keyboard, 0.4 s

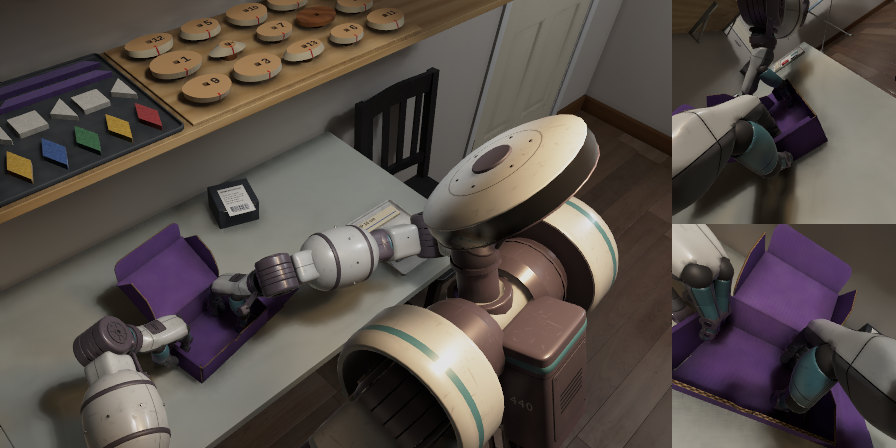R -174 1263 959, -8 99 -6, -78 -2 63, 55, tips 21 21 153, 30 96 155, 6 96 154. L -274 1249 833, 8 99 15, -60 17 -78, 0, tips 22 -46 152, 25 -70 153, 9 -57 77. Base. Camera 2087, 5 69 72, 100 -7 0

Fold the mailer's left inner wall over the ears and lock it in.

R> z8 thumb 0 -1 0 L> a1 f9 w1 thumb 0 4 1 index -1 -4 2
